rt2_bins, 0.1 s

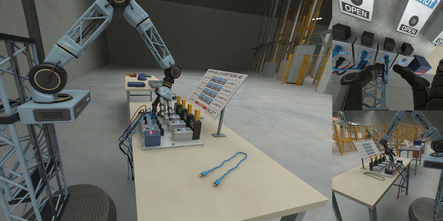R 581 39 979, -37 -19 -91, 28 -96 8, 26, tips 0 -26 176, 30 125 157, 0 24 178, -30 125 157. Base. Camera 417 -839 1309, 24 92 -32, 97 -23 5

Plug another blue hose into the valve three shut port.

0 127 127 123 128 128 128 212 128 128 128 128 128 128 128 128 128 128 128 128 128 128 128
